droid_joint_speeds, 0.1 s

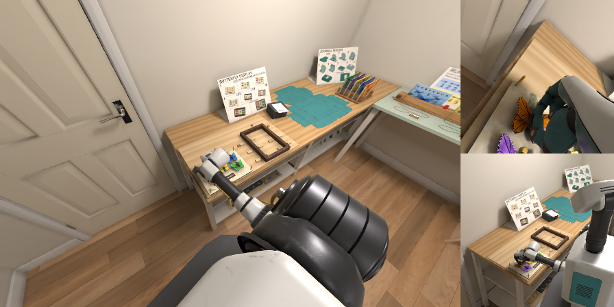R joints 5 14 92 4 -58 15, 484 -336 39, 5 -1 -100, 98 -21 5, 0, tips 16 40 105, 20 50 106, 6 45 63, -10 43 56, -22 42 51. Torso joints 439. Base. Head -46 49. Camera 42 -57 739, 46 -47 -75, -72 -70 0

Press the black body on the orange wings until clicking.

[-0.01, 0.03, 0.14, 0.02, -0.13, 0.02, 1.00, 0.000, 0.000, 0.000, 0.000, 0.000, 0.000, 0.000, 0.000, 0.000, 0.000, 0.000, 0.000, 0.000, 0.000, 0.000, 0.000, 0.000, 0.000, 0.00, 0.00, 0.00]
